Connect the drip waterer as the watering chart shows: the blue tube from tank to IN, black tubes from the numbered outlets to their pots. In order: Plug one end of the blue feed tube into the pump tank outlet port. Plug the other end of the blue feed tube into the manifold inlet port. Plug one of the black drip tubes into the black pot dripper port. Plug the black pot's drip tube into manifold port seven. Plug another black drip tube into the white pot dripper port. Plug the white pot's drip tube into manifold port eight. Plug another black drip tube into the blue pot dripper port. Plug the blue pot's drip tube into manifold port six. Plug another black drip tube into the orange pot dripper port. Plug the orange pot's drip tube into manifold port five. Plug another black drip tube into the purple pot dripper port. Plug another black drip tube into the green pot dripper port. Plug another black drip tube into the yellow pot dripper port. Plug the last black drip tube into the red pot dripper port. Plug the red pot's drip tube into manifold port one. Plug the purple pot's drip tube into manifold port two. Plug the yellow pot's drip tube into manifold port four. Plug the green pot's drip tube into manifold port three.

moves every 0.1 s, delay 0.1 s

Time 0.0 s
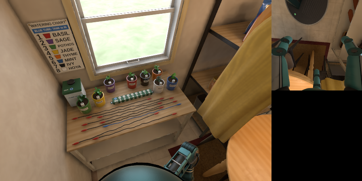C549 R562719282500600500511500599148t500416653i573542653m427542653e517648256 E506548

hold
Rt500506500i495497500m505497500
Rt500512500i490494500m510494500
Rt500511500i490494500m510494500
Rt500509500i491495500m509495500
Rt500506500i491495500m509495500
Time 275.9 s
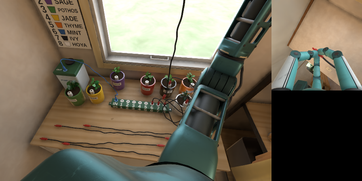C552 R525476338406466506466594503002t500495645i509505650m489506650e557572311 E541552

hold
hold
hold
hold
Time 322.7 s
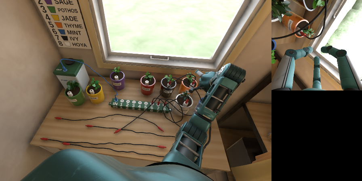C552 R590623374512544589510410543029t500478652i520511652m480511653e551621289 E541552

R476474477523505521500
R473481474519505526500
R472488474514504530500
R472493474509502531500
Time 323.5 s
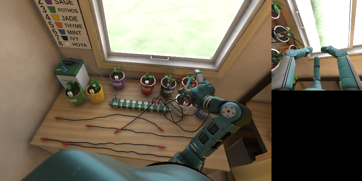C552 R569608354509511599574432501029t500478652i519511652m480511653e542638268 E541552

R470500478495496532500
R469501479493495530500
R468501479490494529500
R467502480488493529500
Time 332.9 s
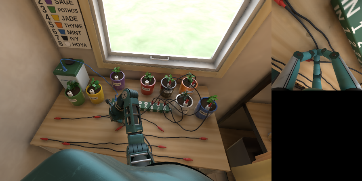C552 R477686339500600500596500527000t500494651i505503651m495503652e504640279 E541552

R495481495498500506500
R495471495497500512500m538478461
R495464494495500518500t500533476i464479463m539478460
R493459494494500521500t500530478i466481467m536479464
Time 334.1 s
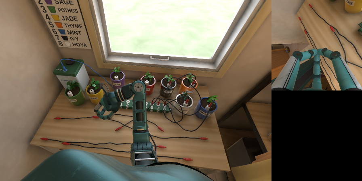C552 R457645327442580484577560521000t500492651i507504651m493504653e507639281 E541552

R463467481496500512500t500503499
R464469481497500511500t500499501i501500502m499500501
R465471483497501510500
R469475484497501509500i500500501
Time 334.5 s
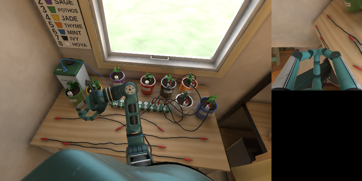C552 R441630319429568481565574518001t500491652i508505652m493504653e503640279 E541552

R473478486498500509500t500501500i498499500m501499500
R478483489499500507500t500504497i492496495m508495495
R483488491499500505500t500517489i477487482m524486481
R489492494t500527479i466480466m535480465
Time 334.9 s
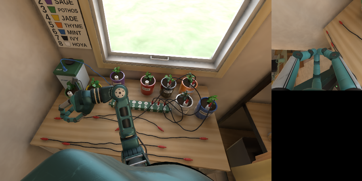C552 R429621313422559479557581515000t500491652i507504653m493504653e499640277 E541552

R495496497t500522484i471483473m529483472
Rt500515490i479488483m522487482
R500500500t500508494i486492490m514492489
Rt500502498i494497496m506496495
Rt500498500i500500499m501500499
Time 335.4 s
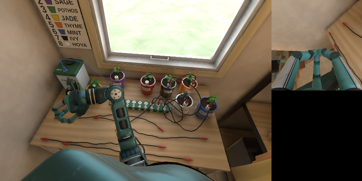C552 R426618311420557479555582515000t500492650i506503651m494503651e498640276 E541552

Rt500498500 B500500499
Rt500499500 B500500489
B500500473
Rt500512494i484491489m516491488 B500500459
Rt500523485i472484474m529483473 B500500458
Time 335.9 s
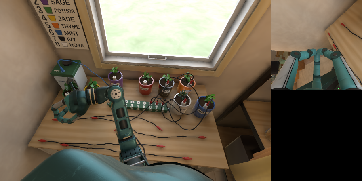C552 R426618311421557479555582515001t500490650i507504651m493504651e498640276 E541552

R501499501t500526481i469482468m532482467 B500500470
Rt500518487i475486478m525485477 B500500487
R499500499t500512492i483490486m518489485
Rt500505496i490494493m511494492 B500500499
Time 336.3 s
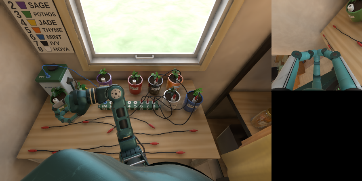C552 R426618312420557479555582515000t500494648i505503649m495503650e498640277 E541552

Rt500499500i498499499m503498498 B500500497
Rt500496502i502501501m499501501 B500500494
Ri502501501 B500500492
Rt500498501 B500500491
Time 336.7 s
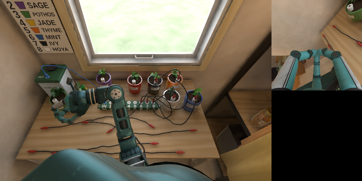C552 R426618311420557479555582515000t500491649i507504650m493504650e498640276 E541552

Rt500509495i489494492m511493491 B500500490
Rt500522486i475486478m525486477 B500500488
Rt500529479i468481465m532481464 B500500487
Rt500523484i473484473m527484472 B500500486
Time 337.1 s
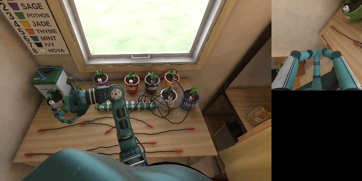C552 R426618311420557479555582515000t500493648i506503648m495503649e498640276 E541552

Rt500516489i480488482m521488481 B500500485
Rt500510493i487492490m514492489 B500500484
Rt500504497i494496496m507496495 B500500484
Rt500497501i501501501m500500501 B500500483
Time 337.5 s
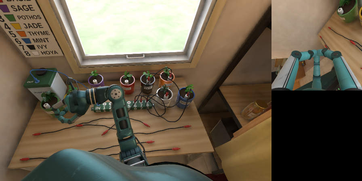C552 R426618311420557479555582515000t500493648i506503648m494503648e498640276 E541552

Rt500496501i503502502m498501502 B500500482
Rt500497502m498501502 B500500482
Rt500501500i498499500m502499499 B500500482
Rt500515492i481489487m519489486 B500500482
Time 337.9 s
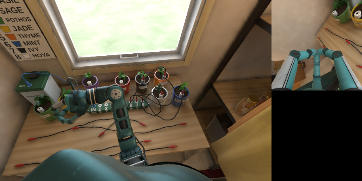C552 R426618311420557479555582515003t500489649i509505650m492504650e498640276 E541552

Rt500527482i468482471m532482470 B500500481
Rt500526481i468482469m532481468 B500500482
Rt500519487i475486478m526485477 B500500482
Rt500513491i482490485m519489484 B500500483
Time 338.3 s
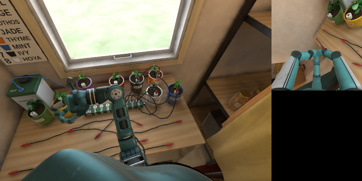C552 R426618311420557479555582515000t500494648i505503648m495503649e498640276 E541552

Rt500507495i489494492m512493491 B500500483
Rt500501499i497498498m504498498 B500500484
Rt500496502i503502502m498501502 B500500485
B500500486
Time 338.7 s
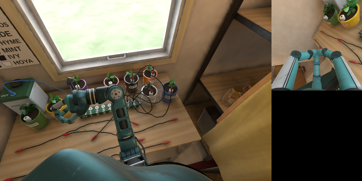C552 R426618311420557479555582515000t500492648i506504649m494503649e498640276 E541552

B500500487
Rt500509495i488493492m512493491 B500500488
Rt500522486i474485478m527485477 B500500489
Rt500528479i466481466m534481465 B500500491
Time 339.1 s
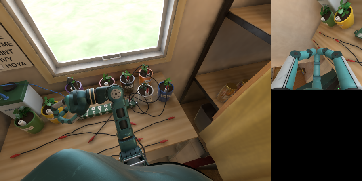C552 R426618311420557479555582515000t500491650i507504649m494504650e498640276 E541552

Rt500522484i472484473m529483472 B500500492
Rt500516489i478488482m523487481 B500500494
Rt500510494i485492489m516491488 B500500495
Rt500504497i493496495m508495494 B500500497
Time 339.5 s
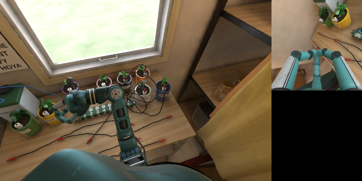C552 R426618311420557479555582515000t500494648i505503648m495503649e498640276 E541552

Rt500497501i501500501m501500500
Rt500496502i503502502m498501502
Rm498501501
Rt500499500i499500500m501499499
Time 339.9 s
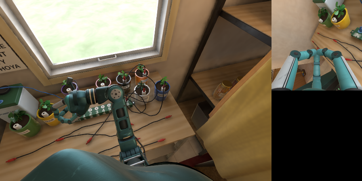C552 R426618311420557479555582515001t500490649i508504650m493504650e498640276 E541552

Rt500514492i482490487m518490486
Rt500526483i469482472m531482472
Rt500527480i468481467m533481467
Rt500520486i474485476m526485476
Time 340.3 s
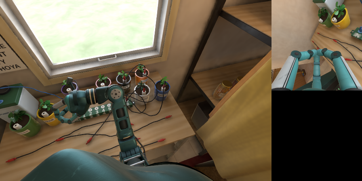C552 R426618311420557479555582515000t500494648i505503648m495503648e498640276 E541552

Rt500513491i481489485m520489484
Rt500507495i488493491m513493491
Rt500501499i496498497m505497497
Rt500496502i503502502m498501502
Rt500496502
hold
Rt500500501
Rt500502500i499499500m501499500
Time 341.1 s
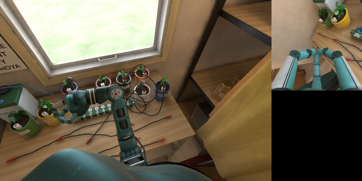C552 R426618311420557479555582515004t500489650i509505650m493504651e498640276 E541552

Rt500503500i498499500m502499500
Ri497498500m503498500
Rt500502500m503498499
Rt500502500
hold
Ri497498499
hold
Rt500502500
hold
Rm503498499
Rt500502499 B500500501
B500500505
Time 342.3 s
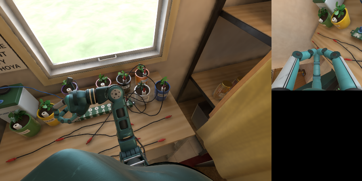C552 R426618311420557479555582515000t500491652i507504652m493504652e498640276 E541552

Rt500503499 B500500512
Rm504498498 B500500521
B500500529
B500500536
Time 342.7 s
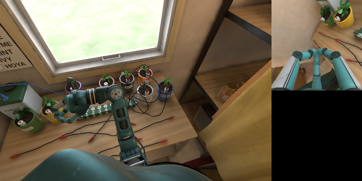C552 R426618311420557479555582515000t500492652i507504652m493504652e498640276 E541552

R499500499 B500500543
Ri496498498 B500500550
B500500556
B500500561
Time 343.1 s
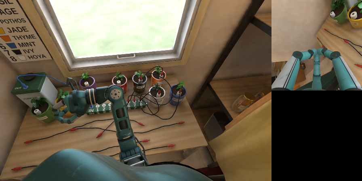C552 R426618311420557479555582515000t500492652i507504652m493504652e499640276 E541552

B500500567
B500500572
B500500576
B500500580
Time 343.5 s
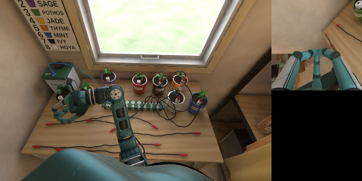C552 R426618311420557479555582515000t500492652i507504652m493504652e499640276 E541552

B500500583
B500500585
B500500587
B500500588
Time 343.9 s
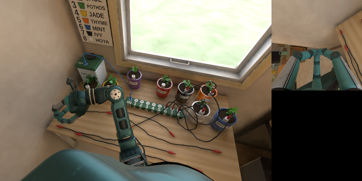C552 R426618311421557479555582515000t500492652i507504652m493504652e499640276 E541552

R499500499 B500500588
B500500587
R500500500 B500500585
B500500583
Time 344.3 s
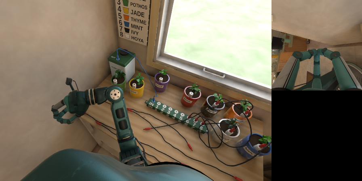C552 R426618311421557479555582515000t500492652i507504652m493504652e499640276 E541552

Ri496497498m504497498 B500500580
B500500576
B500500572
B500500567
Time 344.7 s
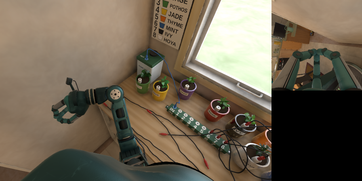C552 R426618311421557479555582515000t500492652i507504652m493504652e499640276 E541552

B500500562
B500500556
B500500550
R501500500 B500500543
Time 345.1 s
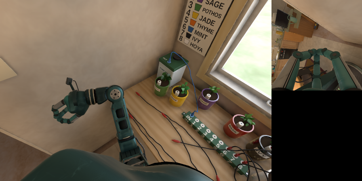C552 R426618311421557479555582515000t500492652i507504652m493504652e499640276 E541552

B500500536
B500500528
B500500520
Rm505497498 B500500512
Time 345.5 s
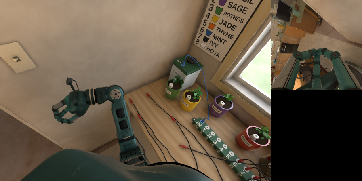C552 R426618311421557479555582515000t500492652i507504652m493504652e498640276 E541552

R501499501
B499500496
Ri495497498 B497500487
B494500478
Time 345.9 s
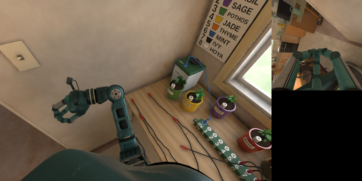C552 R426618311420557479555582515000t500492652i507504652m494504653e498640277 E541552

R500500499 B492500470
R500500499 B490500463
B488500455
B486501448
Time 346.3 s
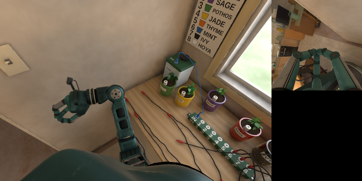C552 R426618311420557479555582515000t500491652i507504652m494504653e498640277 E541552

R501500500 B484501441
B482501437
R500500500 B481501431
B480501426
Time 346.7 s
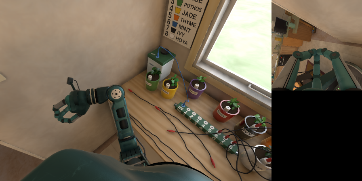C552 R426618311420557479555582515000t500491652i507504652m494504653e497640277 E541552

B478502421
Ri496498498 B477502418
B477502416
B477502416
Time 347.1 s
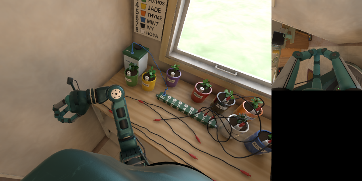C552 R426618312420557479555582515000t500491652i507504652m494504653e497640277 E541552

B477502415
B476502414
R500500500 B476502415
B477502416
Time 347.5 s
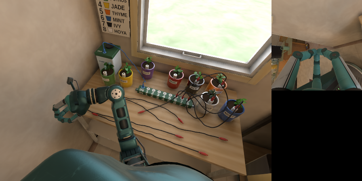C552 R426618312420557479555582515000t500491652i507504652m494504653e497640277 E541552

B478502419
Rm504498498 B479502423
B480502427
B481502432
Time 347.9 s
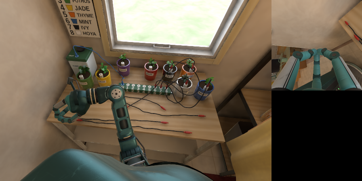C552 R426618312420557479555582515000t500491652i507504652m493504653e497640277 E541552

B482501437
B484501444
B486501449
B488501455
